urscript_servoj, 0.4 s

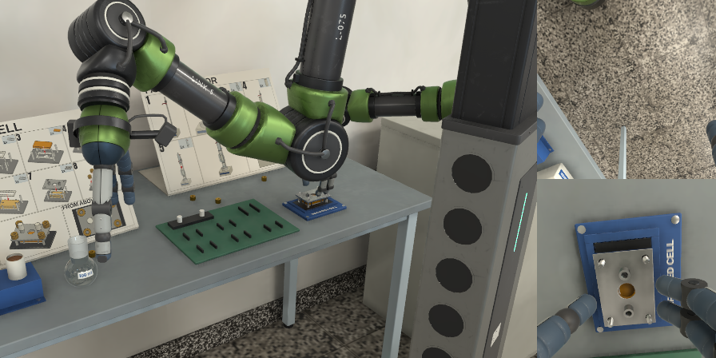R joints -14 -23 104 -27 -49 -135, 356 -189 61, -1 0 -100, -95 32 1, 48, tips 0 -33 145, 12 32 147, -12 32 147. L joints 62 0 128 -39 -108 -129, 190 568 322, 0 0 -100, -67 74 0, 126, tips 0 75 145, 12 -74 147, -12 -74 147. Torso joints 755. Base. Camera -371 996 681, 54 -74 -40, -80 -60 2
servoj([-0.2485, -0.4073, 1.8140, -0.4718, -0.8598, -2.3568]) # right
rq_move(158) # right
set_thumb([0.000, -0.033, 0.145]) # right
set_index([0.012, 0.032, 0.147]) # right
set_middle([-0.012, 0.032, 0.147]) # right
servoj([1.0837, 0.0082, 2.2325, -0.6844, -1.8766, -2.2588]) # left
rq_move(0) # left
set_thumb([0.000, 0.075, 0.145]) # left
set_index([0.012, -0.074, 0.147]) # left
set_middle([-0.012, -0.074, 0.147]) # left
set_torso([0.755])
set_base([0.000, 0.000, 0.0000])

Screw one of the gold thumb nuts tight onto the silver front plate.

servoj([-0.2324, -0.4322, 1.8875, -0.4518, -0.8919, -2.3995]) # right
rq_move(156) # right
set_thumb([0.000, -0.034, 0.146]) # right
set_base([0.000, 0.000, 0.0003])
